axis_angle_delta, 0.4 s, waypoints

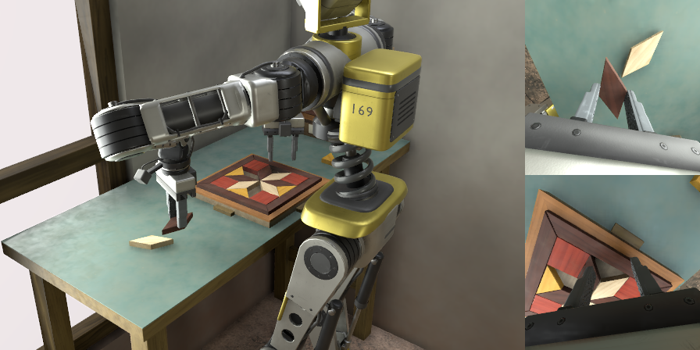R 282 -197 67, 0 0 -100, -77 -64 -1, 54. L 293 243 78, 0 0 -100, 90 -43 0, 38. Base. Camera -510 1144 782, 48 -75 -45, -84 -54 1

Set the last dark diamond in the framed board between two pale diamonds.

right position: -3.3 -8.3 0.0; rotation: -0.72 0.22 0.66 0.7
left position: -1.1 -14.6 0.0; rotation: 0.00 0.01 1.00 10.6; gripper: 0.0
base: 0.0 0.0 0.0
